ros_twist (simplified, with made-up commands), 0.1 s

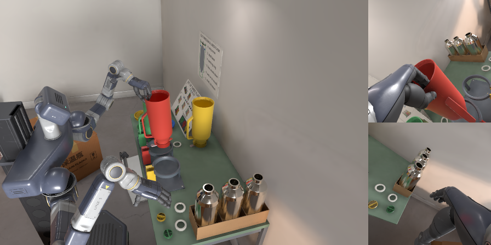R 433 -324 990, 0 0 -100, 100 0 0, 96, tips 15 -12 123, 21 106 124, 4 106 125, -13 107 122, -28 104 102. L 439 300 1072, 27 -14 -95, -84 45 -30, 0, tips 17 -38 124, 21 -51 126, 5 -48 122, -12 -46 121, -28 -51 109. Base. Camera 441 -943 1779, 14 81 -57, 99 -16 2

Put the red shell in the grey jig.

right_twist: {linear: {x: 0.000, y: 0.000, z: 0.000}, angular: {x: 0.00, y: 0.00, z: 0.00}}
right_gripper: {position: 0.096}
right_thumb: {thumb_x: 0.000, thumb_y: 0.000, thumb_z: 0.000}
right_index: {index_x: 0.000, index_y: 0.000, index_z: 0.000}
right_middle: {middle_x: 0.000, middle_y: 0.000, middle_z: 0.000}
right_ring: {ring_x: 0.000, ring_y: 0.000, ring_z: 0.000}
right_little: {little_x: 0.000, little_y: 0.000, little_z: 0.000}
left_twist: {linear: {x: 0.000, y: -0.010, z: -0.014}, angular: {x: 0.02, y: 0.17, z: 0.17}}
left_gripper: {position: 0.000}
left_thumb: {thumb_x: 0.000, thumb_y: 0.000, thumb_z: 0.000}
left_index: {index_x: 0.000, index_y: 0.000, index_z: 0.000}
left_middle: {middle_x: 0.000, middle_y: 0.000, middle_z: 0.000}
left_ring: {ring_x: 0.000, ring_y: 0.000, ring_z: 0.000}
left_little: {little_x: 0.000, little_y: 0.000, little_z: 0.000}
cmd_vel: {linear: {x: 0.000, y: 0.000}, angular: {z: 0.00}}
